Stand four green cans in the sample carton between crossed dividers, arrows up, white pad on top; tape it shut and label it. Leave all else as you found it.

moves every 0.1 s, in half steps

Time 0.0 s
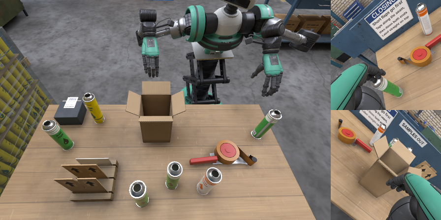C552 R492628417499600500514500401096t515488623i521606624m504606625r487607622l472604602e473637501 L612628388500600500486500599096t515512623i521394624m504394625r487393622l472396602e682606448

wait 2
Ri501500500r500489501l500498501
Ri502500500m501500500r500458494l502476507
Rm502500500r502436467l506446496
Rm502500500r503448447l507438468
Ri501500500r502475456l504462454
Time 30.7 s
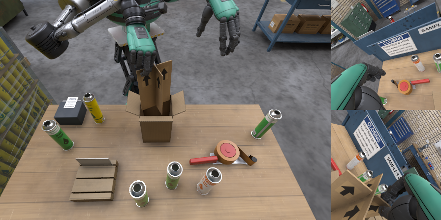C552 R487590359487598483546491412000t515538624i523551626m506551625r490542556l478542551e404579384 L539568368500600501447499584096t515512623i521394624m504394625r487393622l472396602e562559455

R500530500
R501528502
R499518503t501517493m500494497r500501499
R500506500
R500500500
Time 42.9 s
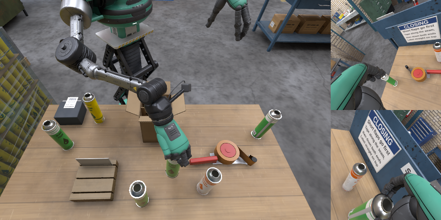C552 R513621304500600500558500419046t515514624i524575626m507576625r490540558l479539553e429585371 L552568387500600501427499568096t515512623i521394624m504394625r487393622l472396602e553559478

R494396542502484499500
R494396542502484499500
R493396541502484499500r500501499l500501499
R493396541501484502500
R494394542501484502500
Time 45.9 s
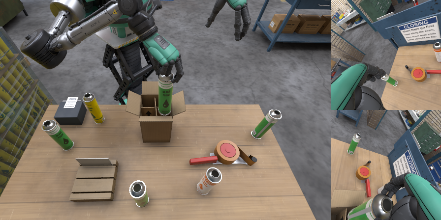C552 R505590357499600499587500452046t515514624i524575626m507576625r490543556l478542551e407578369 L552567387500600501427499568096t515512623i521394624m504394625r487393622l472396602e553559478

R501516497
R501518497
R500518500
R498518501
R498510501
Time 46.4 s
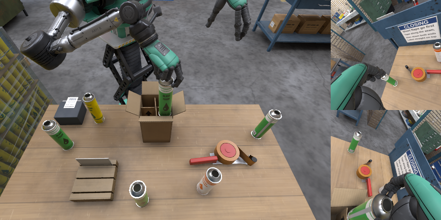C552 R505595356499600499588500452046t515514624i524575626m507576625r490543556l478542551e406580370 L552568387500600501427499568096t515512623i521394624m504394625r487393622l472396602e553559478

hold
hold
R500520500
R501546502
R499570503
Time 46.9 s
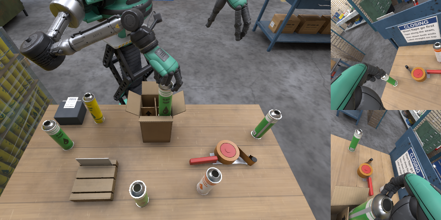C552 R505601356499600499588500452046t515514624i524575626m507576625r490543556l478542551e405581371 L552568387500600501427499568096t515512623i521394624m504394625r487393622l472396602e553559478

R499582503
R499590503
R499592503
R498590501
R498586501
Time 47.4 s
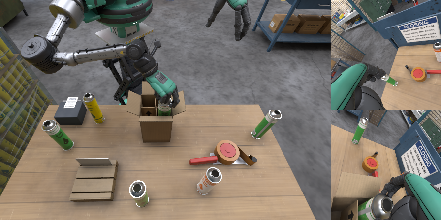C552 R505624356499600499588500452046t515514624i524575626m507576625r490543556l478542551e400587373 L552567387500600501427499568096t515512623i521394624m504394625r487393622l472396602e553559478

R498568501497500499500t502516498m499492498
R499548503
R499530503
R499520503t501512499i499494499m500495499
R498510501t500504500i500498500m500498500
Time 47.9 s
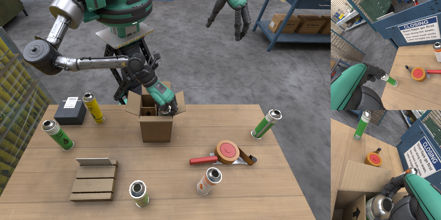C552 R505634357500600498588499452047t516514625i523575626m506576625r490543556l478542551e399590375 L552567387500600501427499568096t515512623i521394624m504394625r487393622l472396602e553559478

R494502502t499500500i500501500m500501500
Rt500499500m500502500
Rt500498500i500502500m500502500
R500498500t500498500i500502500m500502500
Rt500496500i500506500m500505500r500499502l500499501
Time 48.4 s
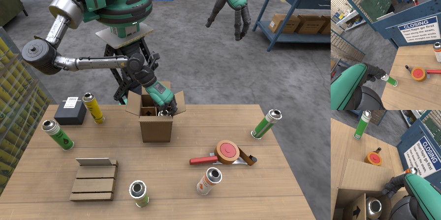C552 R504634357500600498588499452052t516511625i524578626m506579626r490543556l478542551e398590375 L552567387500600501427499568096t515512623i521394624m504394625r487393622l472396602e553559478

Rt500499500i500506500r500497503
Rr500498506l500499504
Rr500499504l501499503
Rr500500503l501499506
Rr500500502
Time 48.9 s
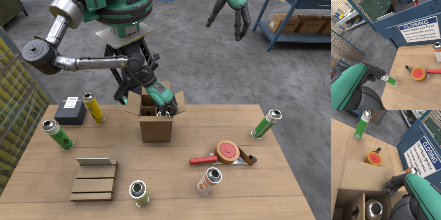C552 R504634357500600498588499452058t516510625i524583626m506583626r491540562l479540556e398590375 L552567387500600501427499568096t515512623i521394624m504394625r487393622l472396602e553559478

Rl500499504
Rr500500502l500500502
Rr500500502
hold
R500496500r500500502
R500480500
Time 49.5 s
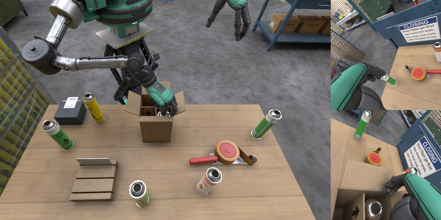C552 R504634357500600498588499452058t516510625i524583626m506583626r491540565l479539559e398590375 L552567387500600501427499568096t515512623i521394624m504394625r487393622l472396602e553559478

R499458498500502500500t499497500i500503500m501504500
R497436491500504500500t499495500i500505500m501506500e502476489
R494424477500506500500e502468487
R483432445500512500500e501476491
R474446414500520500500e500480494
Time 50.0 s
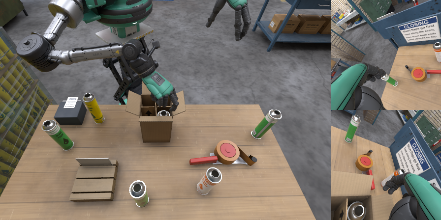C552 R502618349500600498584499446068t515506625i524588626m507588626r491540566l479539559e398585373 L552567388500600500427499568096t515512623i521394624m504394625r487393622l472396602e553559478

R467462395503526501500e502484495
R468468391500528500500
R468476391500528500500
R468488391500528500500
R465504389500528500500
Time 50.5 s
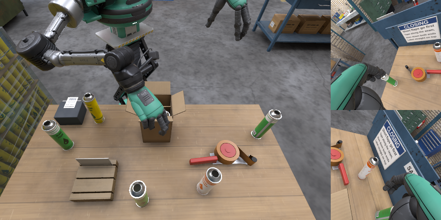C552 R494612321500600500569500427068t515505625i524588626m507588626r491540566l479539559e401582372 L552568387500600501427499568096t515512623i521394624m504394625r487393622l472396602e553559478

R465518389498528501500
R466536393498528501500
R468548399497528499500
R470558402497528499500
R471560406498526501500
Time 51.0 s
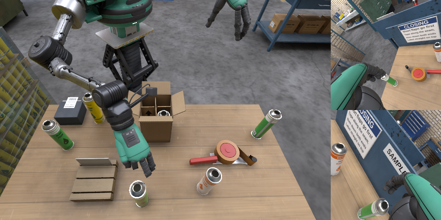C552 R487623295500600501549500413068t515505625i524588626m507588626r491540566l479539559e409584371 L552567387500600501427499568096t515512623i521394624m504394625r487393622l472396602e553559478

R476554419498524501500
R481544435498520501500
R485532452496514501500
R490522465496508501500
R493514479498506501500
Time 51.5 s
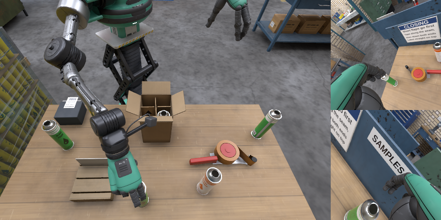C552 R483632281500600500538500407068t515505625i524588626m507588626r491540566l479540559e421585371 L552568387500600501427499568096t515512623i521394624m504394625r487393622l472396602e553559478

R496508489
hold
hold
R502498499
hold
hold
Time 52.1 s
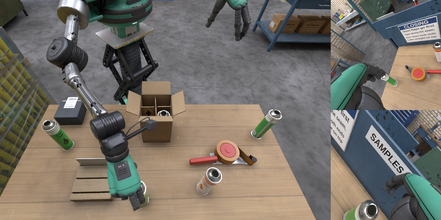C552 R483633280500600500537500407068t515505625i524588626m507588626r491540566l479539559e423585371 L552567387500600501427499568096t515512623i521394624m504394625r487393622l472396602e553559478

R502522506
R501544510499502498500
R501552510
R501544504
R501540504
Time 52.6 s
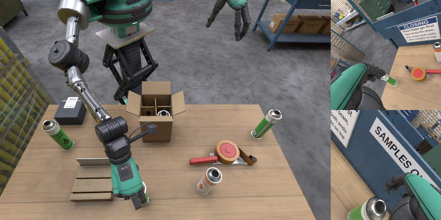C552 R483641281500600500536500407068t515505625i524588626m507588626r491540566l479539559e423588372 L552567387500600501427499568096t515512623i521394624m504394625r487393622l472396602e553559478

R501536502t500501500m500497500
R501524502t500504500i500497500m500495500
R500514500
Rm500495500
Rt500503500i500497500m500495500
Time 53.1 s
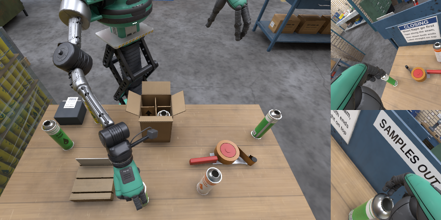C552 R483647282500600500536500407060t515509625i524585626m507583626r491540566l479540559e424590373 L552567387500600501427499568096t515512623i521394624m504394625r487393622l472396602e553559478

Rt500503500i500497500m500495500
Rt500503500i500497500m500494500
Rt500503500i500496500m500494500
Rt500504500i500496500m500494500
Rt500499500i500496500m500500499
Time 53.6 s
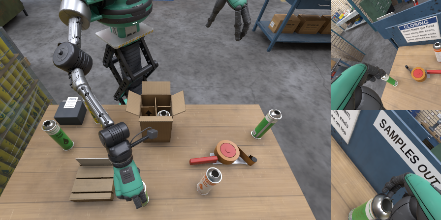C552 R483647282500600500536500407052t515512625i524580626m507576626r491540566l479539559e424590373 L552567387500600501427499568096t515512623i521394624m504394625r487393622l472396602e553559478

Ri500494499
hold
Ri500494500
Ri500500501
Rt501507500i500498500m500498500r500500499
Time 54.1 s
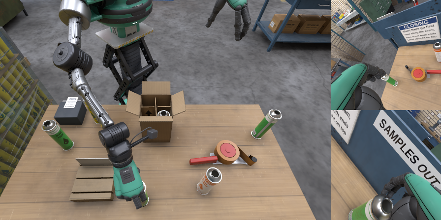C552 R483647282500600500536500407051t515510625i524575626m507577625r491540566l479539559e424590373 L552567387500600501427499568096t515512623i521394624m504394625r487393622l472396602e553559478

Rt501513499i499496499m499495499r500500497l500500498
R500490500t501516498i499493498m499494499l501500497
R500472500t501514498r500500497e485486495
R499446504500498500500t501515498i499490498m500491498r500500497l501501498
R499428509500496500500t500514498l500500498
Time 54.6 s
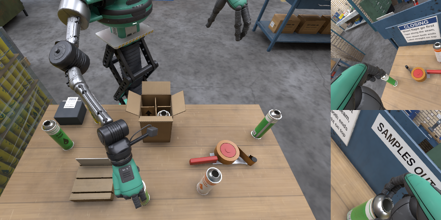C552 R483642282500600500536500407047t515513624i523575625m506575625r491540562l479540556e422588371 L552568387500600501427499568096t515512623i521394624m504394625r487393622l472396602e553559478

R503412520500492500500r499500497l500500498
R504404535500488500500t500515498m500493499l500500498
R503400545500484500500i500492499r500501497l500501498
R503400550502482499500
R503402552502480499500t501516498m500493498r500501498l500501498
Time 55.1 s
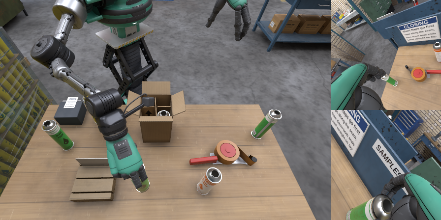C552 R484619290500600499546499411047t514513624i524574625m506575625r490541558l479541553e411583370 L552567387500600501427499568096t515512623i521394624m504394625r487393622l472396602e553559478

R505400551502480499500
R505400551500482500500
R505398549500482500500r500501499l500501499
R505400551502480499500
R505400551502480499500e496468495
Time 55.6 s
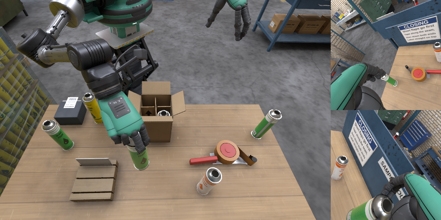C552 R484594303501600499560499420047t514513624i524574625m506575625r490542556l478542551e405577369 L552568387500600501427499568096t515512623i521394624m504394625r487393622l472396602e553559478

R506402553503480501500r499502499e501468496
R505402556501482502500e504468494
R506414566502480499500
R506430578502478499500
R507454593502476499500
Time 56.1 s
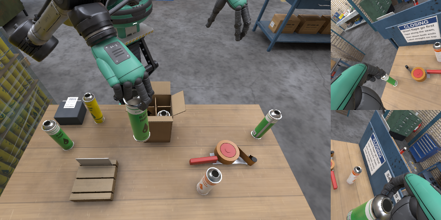C552 R485572319501600500573499431047t514513624i524574625m506575625r490543556l478542551e404570369 L552568387500600501427499568096t515512623i521394624m504394625r487393622l472396602e553559478

R507480604500476500500
R508506607502478499500
R508524607502480499500
R507530597502482499500
R505530581503486501500
